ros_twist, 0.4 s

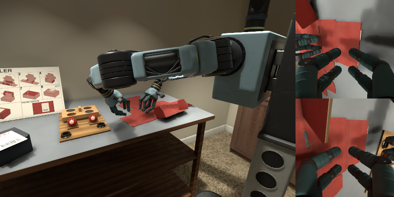R 493 140 50, 1 61 -79, 0 79 61, 12, tips 19 -14 131, 19 14 131, -19 13 131, -19 -14 131. L 494 274 76, -1 -61 -79, 1 79 -61, 12, tips 18 14 131, 19 -14 131, -19 -14 131, -19 14 131. Base. Camera -147 684 385, 71 -64 -30, -66 -75 2

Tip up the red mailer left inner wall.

right_twist: {linear: {x: -0.006, y: -0.002, z: -0.048}, angular: {x: 0.02, y: -0.01, z: -0.02}}
right_gripper: {position: 0.012}
right_thumb: {thumb_x: 0.000, thumb_y: 0.000, thumb_z: 0.000}
right_index: {index_x: 0.000, index_y: 0.000, index_z: 0.000}
right_middle: {middle_x: 0.000, middle_y: 0.000, middle_z: 0.000}
right_ring: {ring_x: 0.000, ring_y: 0.000, ring_z: 0.000}
left_twist: {linear: {x: -0.004, y: -0.003, z: -0.063}, angular: {x: 0.00, y: 0.00, z: 0.00}}
left_gripper: {position: 0.012}
left_thumb: {thumb_x: 0.000, thumb_y: 0.000, thumb_z: 0.000}
left_index: {index_x: 0.000, index_y: 0.000, index_z: 0.000}
left_middle: {middle_x: 0.000, middle_y: 0.000, middle_z: 0.000}
left_ring: {ring_x: 0.000, ring_y: 0.000, ring_z: 0.000}
cmd_vel: {linear: {x: 0.000, y: 0.000}, angular: {z: 0.000}}
